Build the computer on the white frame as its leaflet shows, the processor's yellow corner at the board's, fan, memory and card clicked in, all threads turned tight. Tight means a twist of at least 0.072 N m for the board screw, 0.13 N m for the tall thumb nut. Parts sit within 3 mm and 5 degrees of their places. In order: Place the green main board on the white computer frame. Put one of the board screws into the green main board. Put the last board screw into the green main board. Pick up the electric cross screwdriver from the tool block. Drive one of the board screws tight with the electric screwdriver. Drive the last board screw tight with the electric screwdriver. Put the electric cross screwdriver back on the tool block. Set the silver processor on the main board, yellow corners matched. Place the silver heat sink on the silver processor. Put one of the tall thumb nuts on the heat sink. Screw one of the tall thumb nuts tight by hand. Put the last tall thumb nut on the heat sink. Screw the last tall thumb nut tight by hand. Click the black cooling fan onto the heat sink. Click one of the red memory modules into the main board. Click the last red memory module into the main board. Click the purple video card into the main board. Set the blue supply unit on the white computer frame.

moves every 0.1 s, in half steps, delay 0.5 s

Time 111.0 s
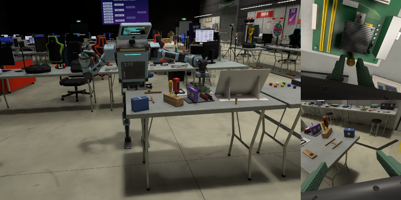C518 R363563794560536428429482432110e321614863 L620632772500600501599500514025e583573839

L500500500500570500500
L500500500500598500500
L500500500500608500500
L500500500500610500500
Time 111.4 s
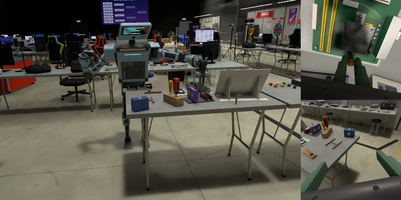C518 R363563794560536428429482432110e321614863 L620632772500600501599500514017e583573839

L500500500500610500500
L500500500500608500500
L500500500500610500500
L500500500500610500500
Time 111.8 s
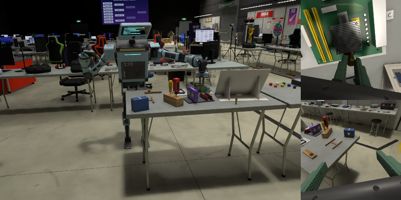C518 R363563794560536428429482432110e321614863 L620632772500600500582500443016e583573840

L500500500500610500500
L500500500500608500500
L500500500500608500500
L500500500501610498500
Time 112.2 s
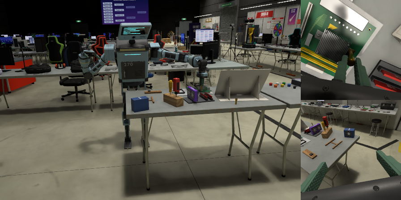C518 R363563794560536428429482432110e321614863 L620632772500600500513500401016e583573840

L500500500501610498500
L500500500500610500500
L500500500500610500500
L500500500500610500500
